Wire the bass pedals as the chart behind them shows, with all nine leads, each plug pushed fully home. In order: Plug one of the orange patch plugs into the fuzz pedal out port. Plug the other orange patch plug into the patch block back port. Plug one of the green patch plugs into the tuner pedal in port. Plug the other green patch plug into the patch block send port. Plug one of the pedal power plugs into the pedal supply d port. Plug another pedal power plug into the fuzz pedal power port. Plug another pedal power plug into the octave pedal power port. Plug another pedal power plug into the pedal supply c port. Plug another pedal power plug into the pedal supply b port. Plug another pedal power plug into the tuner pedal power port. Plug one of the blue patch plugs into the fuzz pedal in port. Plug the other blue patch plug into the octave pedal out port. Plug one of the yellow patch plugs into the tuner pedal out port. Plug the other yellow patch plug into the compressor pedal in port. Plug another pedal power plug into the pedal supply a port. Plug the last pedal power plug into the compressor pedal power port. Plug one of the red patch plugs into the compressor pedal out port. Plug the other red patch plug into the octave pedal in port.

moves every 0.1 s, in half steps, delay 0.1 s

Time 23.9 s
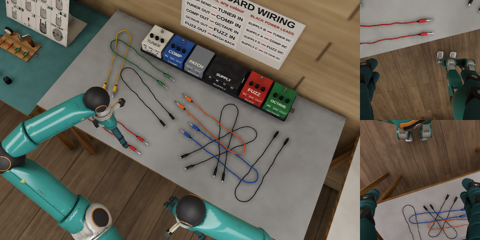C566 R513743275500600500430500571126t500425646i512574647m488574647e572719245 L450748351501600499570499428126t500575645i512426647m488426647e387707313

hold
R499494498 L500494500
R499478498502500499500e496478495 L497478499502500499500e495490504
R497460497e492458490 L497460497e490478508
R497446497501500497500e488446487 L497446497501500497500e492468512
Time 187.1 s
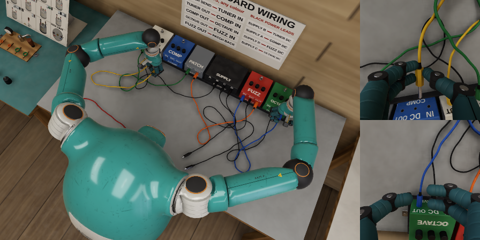C566 R619788380500600500407501537019t500481629i512517630m488518630e600726308 L483795445500600500424500565006t500512645i512490646m488488646e411748428

L519526533502488499500
L509516516
hold
hold
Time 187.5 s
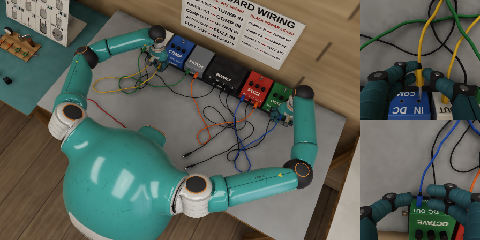C566 R619788380500600500407500537019t500481629i512517630m488518630e600726308 L487800453500600500415500553006t500512645i512490646m488488646e417750428

hold
L507506512498502501500
L513512523498504501500
L515510522
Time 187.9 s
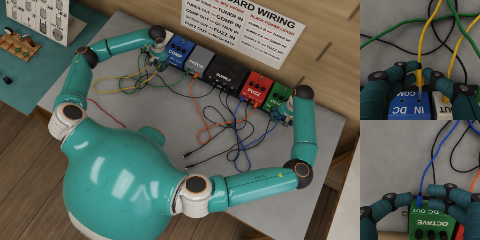C566 R619788380500600500407500537019t500481629i512517630m488518630e600726308 L488801454500600500416500554006t500512645i512490646m488488646e418750428

L511504519
hold
hold
L500500500
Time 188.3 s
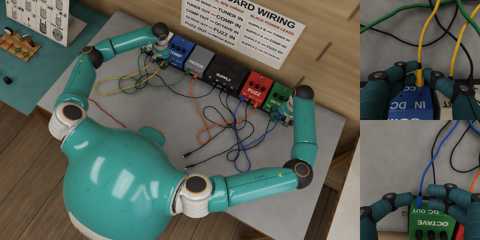C566 R619788380500600500407500537019t500481629i512517630m488518630e600726308 L490802458500600499416500555006t500512645i512490646m488488646e422749428

hold
L501500502
L505500509
L510498517
L510498522
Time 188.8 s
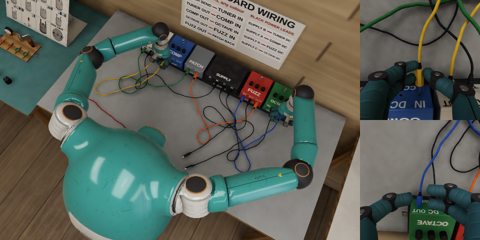C566 R619788380500600500407500537019t500481629i512517630m488518630e600726308 L491802459500600500416500555006t500512645i512490646m488488646e423749428

L512500525500500500500
L511500524
L511498524
L510500522
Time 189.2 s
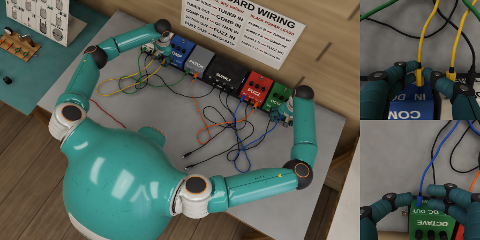C566 R618788380500600500407500537019t500481629i512517630m488518630e600726308 L493802462499600499417500555006t500512645i512490646m488487647e427748428

L507500517
L504500511
hold
L501500506
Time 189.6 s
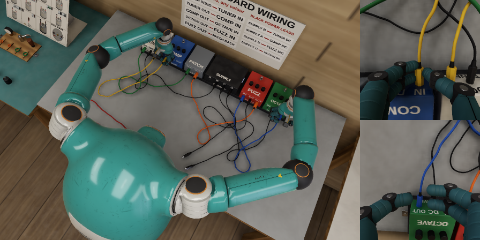C566 R618788380500600500407500537019t500481629i512517630m488518630e600726308 L493802463499600498417500555006t500512645i512490646m488487647e429747428

L498500501
L498500501
hold
hold
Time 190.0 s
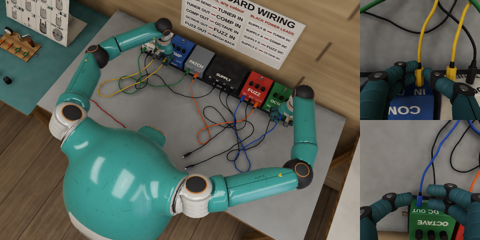C566 R619788380500600500407500537019t500481629i512517630m488518630e600726308 L493802463499600499417500555006t500512645i512490646m488487647e428748428

R478502498500484500500 Lt500484492i500513494m500514494
R453504494500466500500 Lt500493496i500504497m500506497
R425506490500446500500 Lt500504500i500495500m500497500
R404508485500430500500 Lt500508501i500492500m500494500
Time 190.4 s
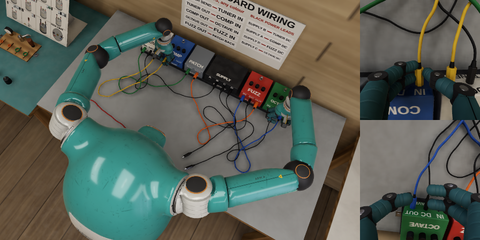C566 R614789380500600500403501526019t500481629i512517630m488518630e601726306 L493802463499600499416500555007t500512645i512489646m488487647e428748428

R394510484500422500500 Lt500509501i500492501m500494500
R390510484498420501500 L500498500t500506501i500493501
R388510485499418503500e501498502 L499480498t500502500i500497500m500498500
R388510485499418503500 L496460493i500499500
